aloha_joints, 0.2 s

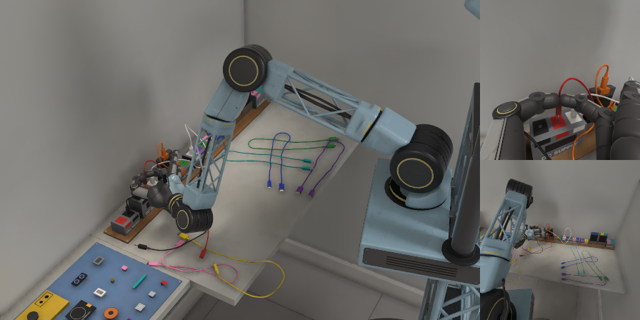R joints 10 67 23 105 35 -92 67, 872 -65 963, 80 -60 -5, -60 -80 0, 0, tips 0 -13 158, 30 117 163, 0 8 160, -30 118 162. Torso joints 592. Base. Camera 116 1435 2290, 22 -76 -61, -96 -27 -2
[0.170, 1.164, 0.410, 1.840, 0.614, -1.604, 1.171, 0.00, 0.000, -0.013, 0.158, 0.030, 0.117, 0.163, 0.000, 0.008, 0.160, -0.030, 0.118, 0.162, 0.592, 0.000, 0.000, 0.000]

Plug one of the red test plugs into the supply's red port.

[0.171, 1.170, 0.410, 1.835, 0.617, -1.592, 1.165, 0.00, 0.000, -0.011, 0.156, 0.030, 0.120, 0.161, 0.000, 0.003, 0.157, -0.030, 0.118, 0.162, 0.592, 0.000, 0.000, 0.000]
